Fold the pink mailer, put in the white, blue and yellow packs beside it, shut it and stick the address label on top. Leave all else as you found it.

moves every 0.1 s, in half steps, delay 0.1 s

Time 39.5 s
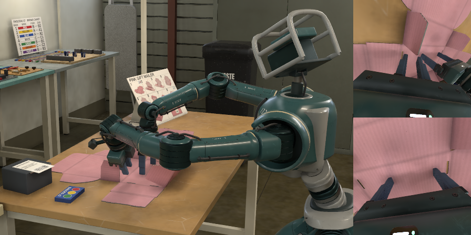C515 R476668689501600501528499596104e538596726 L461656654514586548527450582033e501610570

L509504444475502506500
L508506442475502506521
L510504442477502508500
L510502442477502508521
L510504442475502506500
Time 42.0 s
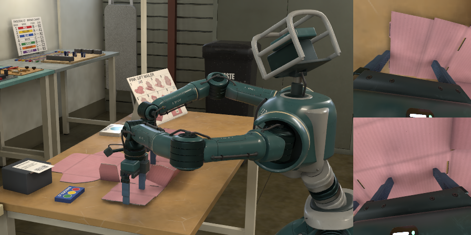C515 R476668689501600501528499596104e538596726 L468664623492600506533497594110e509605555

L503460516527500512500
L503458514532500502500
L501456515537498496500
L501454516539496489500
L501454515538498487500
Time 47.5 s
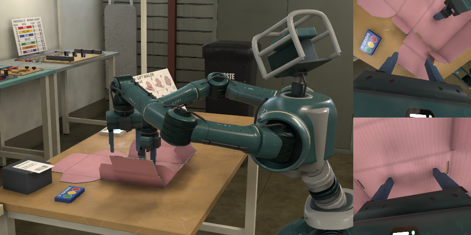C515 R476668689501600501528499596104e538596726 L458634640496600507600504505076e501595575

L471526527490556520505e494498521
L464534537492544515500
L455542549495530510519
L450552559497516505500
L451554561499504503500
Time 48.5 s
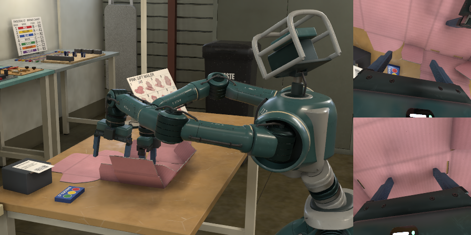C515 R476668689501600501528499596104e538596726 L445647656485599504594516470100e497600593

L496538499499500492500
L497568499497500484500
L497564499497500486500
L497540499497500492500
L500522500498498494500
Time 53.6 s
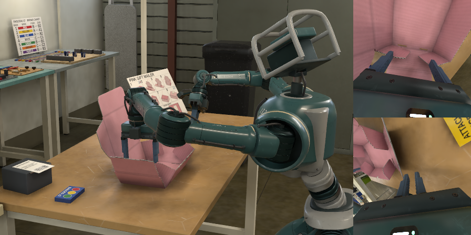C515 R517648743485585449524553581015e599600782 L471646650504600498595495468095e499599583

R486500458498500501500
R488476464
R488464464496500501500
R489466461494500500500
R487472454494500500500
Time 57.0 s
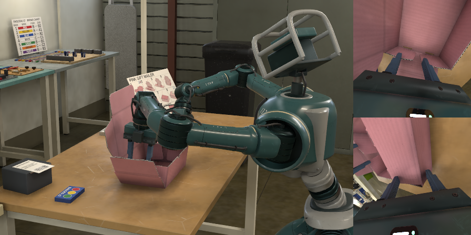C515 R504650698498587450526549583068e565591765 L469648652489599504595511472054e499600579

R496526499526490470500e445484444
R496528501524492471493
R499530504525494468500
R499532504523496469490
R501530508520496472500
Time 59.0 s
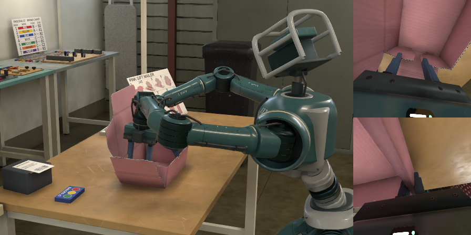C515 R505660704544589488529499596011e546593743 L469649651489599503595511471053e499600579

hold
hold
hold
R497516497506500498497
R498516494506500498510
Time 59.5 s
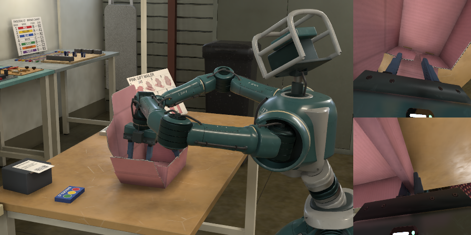C515 R505660704544589488529498596008e546593743 L469649651489599503595512471053e499600579

R497514492504500499500
R497506497502500499512
R497508497
R496512499
R497512503502500499496
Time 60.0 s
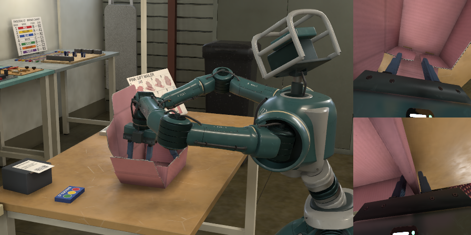C515 R505662702544589490529497596031e545594741 L469649651490599503595511472053e499600579

R499510504501500497481
R501506508
R501506508
R499506504
hold
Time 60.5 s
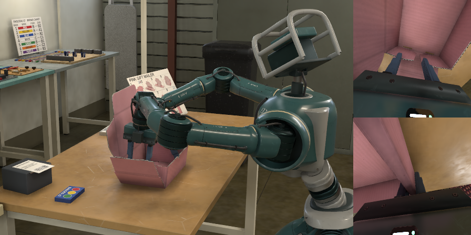C515 R505663703543590490529497596014e545593742 L469649651489599503595511471053e499600579

R499506503501502496493
R498506501501502496493
R497506499501500496495
R497506499501500496495
hold
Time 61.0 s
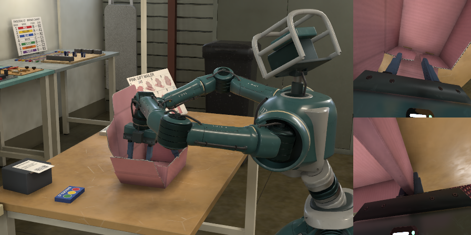C515 R505663704543590489529498596008e546594743 L469649651489599503595511471053e499600579

hold
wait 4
R497512499497500497507
R497518499493500498500
R497530499e498512501
R497540499499502498500
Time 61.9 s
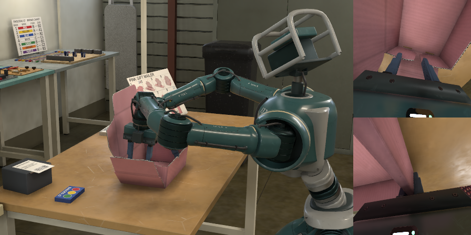C515 R505663704543590488528499596009e546594743 L469649651489599504595511472053e499600579

R497544499506502494507 L500530500
R499544498509502490500
hold
R503536497
R505526496494500487500
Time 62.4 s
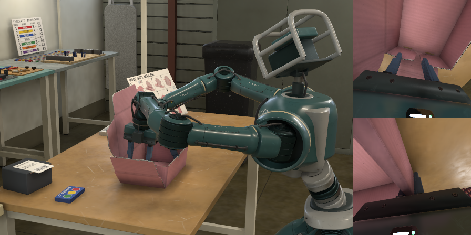C515 R505664704539592492530496595010e546593743 L469649651489599503595512471053e499600579

R505520496486498490500
R505524496
R505530496496502487500
R503534497503502484500
R503536497507504483500 L499526498
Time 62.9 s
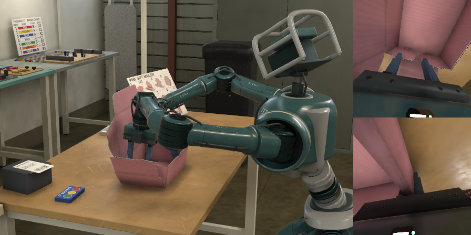C515 R505664704539592490529498596009e546593743 L469649651489599503595512472053e499600579

R503536497507502483500 L501506497499496492500
R505534496 L504484494501490489500
R505526496499500485507 L513460483506476485500
R508518499495500485500 L521446468508460480497
R508516499 L530450456511450477500e519484451
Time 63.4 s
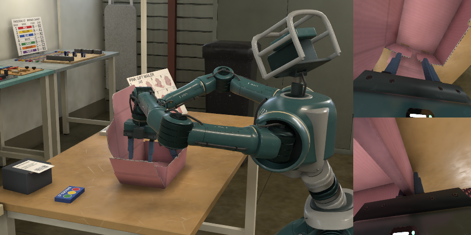C515 R504664704539592491529497596009e546593743 L473641647498600506599502489055e501598575

R509516501497500486500 L533456453511446477500e523488444
L531462454511446477497e525494443
R509516501 L528464452511446475500
L523466450511446475497
L516468448513446475500
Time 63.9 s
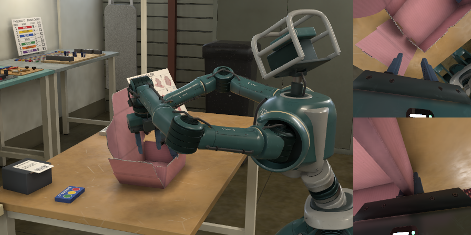C515 R504664704539592490529498596009e546593743 L481630634513597520591480538046e508597560

L504474442513446477497
L493480435511446477500
L485492436511446477497
L478504440511444475500
L475522445511446475497
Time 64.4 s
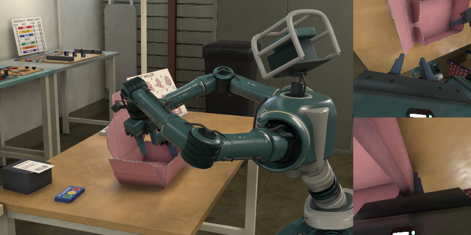C515 R504664704539592490529498596009e546593743 L479626617518590540554457572040e518602545

L476536449511450477500
L482532464508462485497
L487522479503476491500
L493512492501490496497
hold
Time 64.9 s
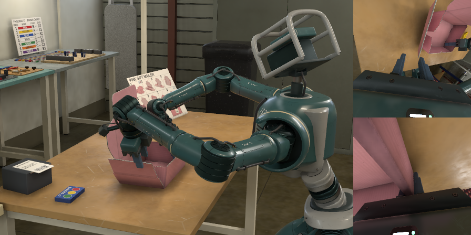C515 R504664704539592490529498596009e546593743 L476632609515585550524447581031e525606538

L499502503500500500497
hold
L498502501500500500497
hold
L498500501500500500497
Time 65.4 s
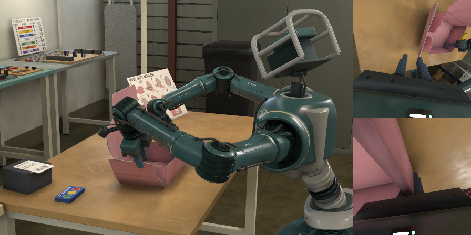C515 R504664704539592490529498596009e546593743 L476632609515585551524447581025e525606538

hold
L498502501500500500497
hold
L499508504502500499496
L503540520508502497500
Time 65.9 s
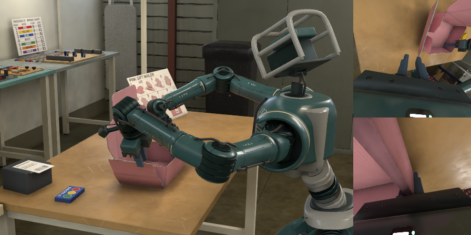C515 R504664704539592490529498596009e546593743 L476632609515585551524447581015e525606538

L508572535515502495500e508514493
L512584547515500495500
L513578552509500497500
L516574560
L517564562502500499500
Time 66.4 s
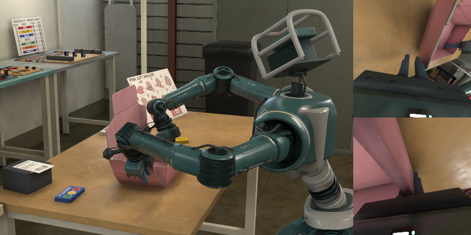C515 R504664704539592490529498596009e546593743 L479652622518579559524439575015e524610539

L518534559
L516504554
L514482548
L515476545499500498500
L512466536501502497500e486482515
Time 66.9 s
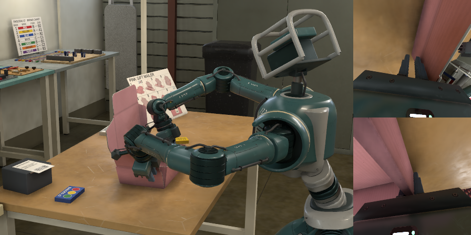C515 R504664704539591490529498596009e546593743 L483652635518578560523438575015e519610543

L508458525504502499508
L506466523506500498500
L505486528508500497520
L507500534509500497500
L508504535509500497518
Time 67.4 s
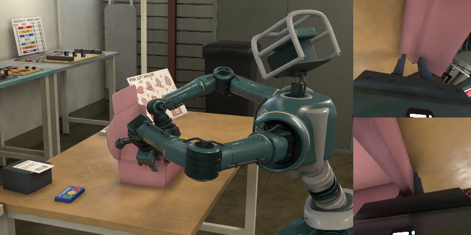C515 R504664704539591490529498596009e546593743 L485646642519574564522433571037e517608545

L510512537496506495500
L510518537481510494506
L507518527468510494500
L503516516463510496500
L501516508461510496500
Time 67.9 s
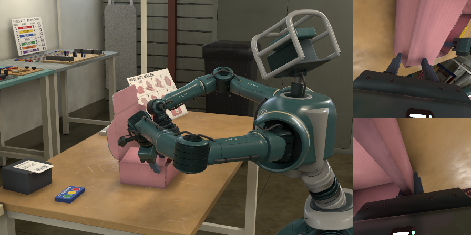C515 R504664704540591491529497596009e546593743 L488648649527583548524446580052e508605557

L500516506460510494500
L499520504460508494500
L499524504461506492503e473476570
L499528503461506490500
L497530499463506489493
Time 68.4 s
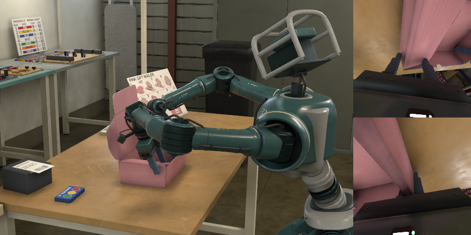C515 R504664704540591491529497596009e546593743 L488652650535592514528475593055e501599575

L498530494465504489500
L497530492467504490490
L494528489472502492490
L496526489479500494490
L494520483484500497487
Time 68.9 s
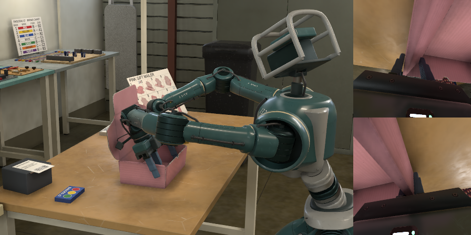C515 R504664704540591491528497596009e546593743 L487658648543590488529499596032e497600588

L494516481489500499490
L495514485494500500490
L494512489498500501490
L495512491496500501490
L495512491494500502491
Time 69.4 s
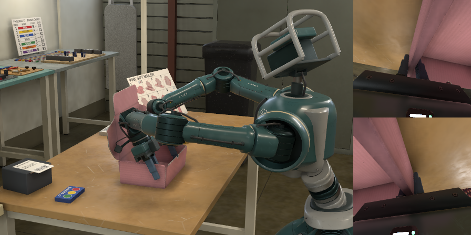C515 R504664704540591491528497596009e546593743 L487659646543589487529500596016e497600588

L496512493494502502492
L499512496494502502494
L499512498494502502495
L499512498494502502495
hold
hold
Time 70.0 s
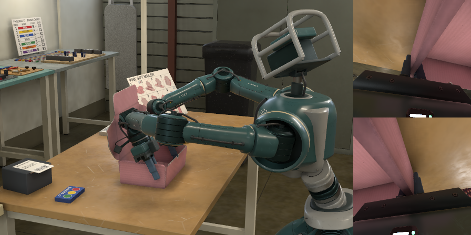C515 R504664704540591491528497596009e546593743 L486659645543589486529501596009e497600588

hold
L500512500496502501500
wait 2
R508510499494502489500 L500522500502502499507
R508508499489502491500 L500532500506502498500
R506516500 L499540498504502499507
R504528501499502490500 L499542498497500499500
R504534501504504488500 L499538498492500501500
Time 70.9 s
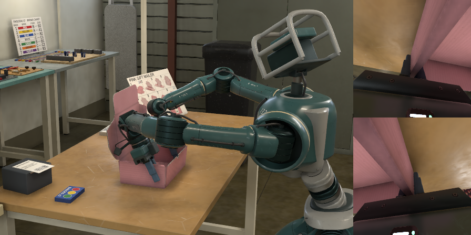C515 R505664704540591489528500596009e546594744 L486662645542590488529499596010e497602587

R504536501510504486500 L501536497485500501500e497502522
L501534497487502498507
R506534500 L503530497
R506526500494500489500 L504522499499504492507
R506518500487500492500e501514510 L504514499507504489500
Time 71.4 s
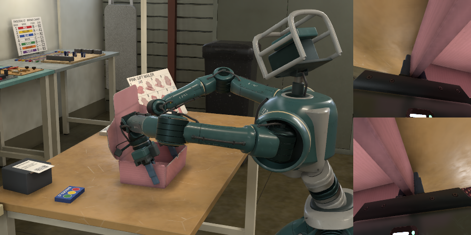C515 R504665704540591491530496595010e546594743 L486663645539591486528503596010e497601587

R506522500e497514503 L503516497503502489507
R506528500496502489500 L503522497495500491500
R506532500504502486500 L503526497489500493500
R506534500509502484500 L503528497484500495500
L503530497
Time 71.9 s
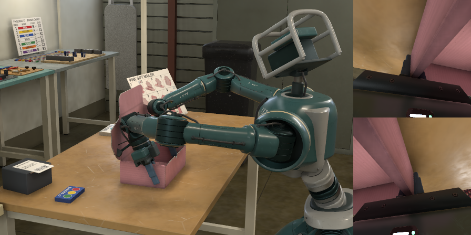C515 R504665704539592491529497596010e546593742 L486663645539591487529502596010e497601588

L504528499489502493507
R506524498499500485500 L504520499493502492500
R508514497496500487500 L504510499497504491500
R508506497 L504500499
R508496499497500486510 L504492499495502491510
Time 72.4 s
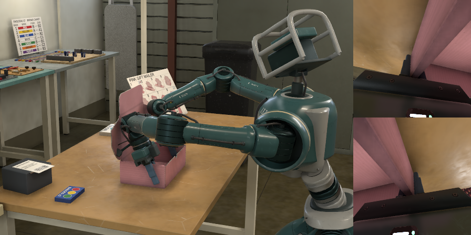C515 R504665704539591491529497596009e546593743 L486663645540591486529502596009e497601587

R508492499 L504486499
R506488500499500490516 L501488497497502497508
L499492498
hold
L502500499499500498500
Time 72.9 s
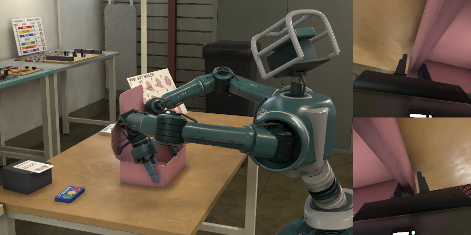C515 R505662704544589490529496596026e546593742 L486660645542589484530503595026e497600588

hold
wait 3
R500500500
R502500499 L502500499
R504500499
L502500499
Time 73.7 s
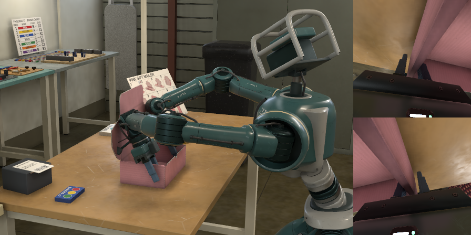C515 R506662704545589490529496596026e546593742 L487660645543589484530503595026e497600588

hold
hold
R504454499 L502456499
R509410497501500502500e520450502 L508412497500498500500e510456492
R525402494503502508500e533434510 L525400492499494503500
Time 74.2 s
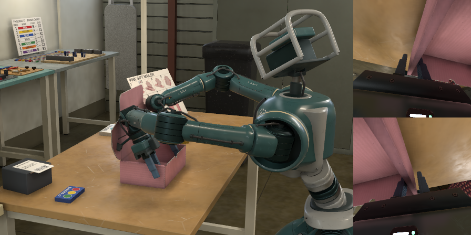C515 R506653703544589490529496596026e548588743 L487651645543589484529503596026e498596587

R539420491504502511500 L542416486497488503505
R543442496507502521500 L543440477496478506500
R537462509512502530505 L530460469495470510510
R503486541515504539500 L489480460494460513500
R465504571516504547505 L444494453494450515512
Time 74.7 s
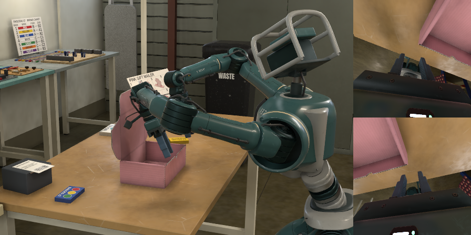C515 R514639706521598498533495594031e562573751 L494636638538592490506508600040e504588575

R441512589517504551500e548484537 L422500444494448515500
R435512596520504552505 L416498433492448515514
R433510596520504552500 L416496431491448518500
R432510599519504551504 L413496434491448518512e513496477
R434508598518504549500e531522536 L408498451493448517500e504492499
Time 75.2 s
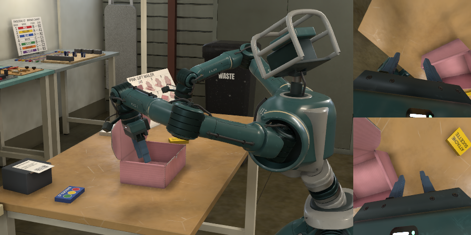C515 R497642731474596515538496592044e574572761 L472635621526596501456511589071e508588565

R434508598517504543504e526536540 L401498468493448517510
R438512599510502528500 L392500481491448518500
R442514598504502511504 L396502486492452515506
R443514599 L434504493495470510500
R442514598502500499505 L477502499
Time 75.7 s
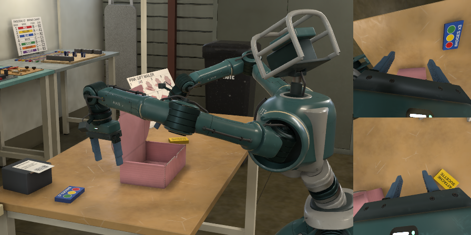C515 R481645758455587522541498591052e576582768 L447635615513599503422508562087e504588574

R445512594
R449512587
R468510555
hold
R498500501
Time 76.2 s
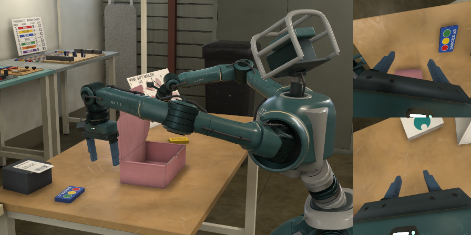C515 R471648775456587522540497591057e570589767 L447635615512599503422508562087e504588574

hold
hold
hold
R500500500 B505499500
B517498501
L498502501 B531497503
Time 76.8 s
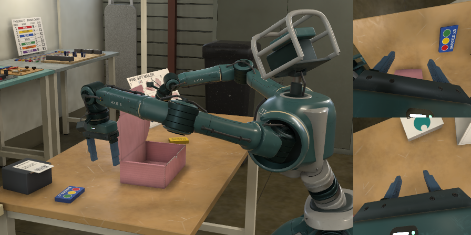C515 R470647775455587522541497591057e567589769 L446634615512599503422507562087e501588575

B540497504
B539497504
B527498502
B511499501
hold
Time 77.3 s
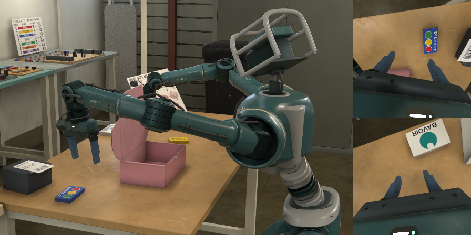C515 R452649781456587522540497592057e551589775 L430635621513599503421508561087e488588581

R504496499501500502500
R500500500
hold
hold
R479508532504500511500
